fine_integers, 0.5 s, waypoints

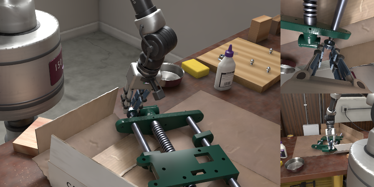R 425 -149 93, -28 24 -93, -90 -39 17, 23. Camera 490 -1063 718, -3 84 -54, 100 7 4
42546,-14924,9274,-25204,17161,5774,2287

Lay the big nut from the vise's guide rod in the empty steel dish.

44982,-11615,13521,-25297,16375,5288,1525
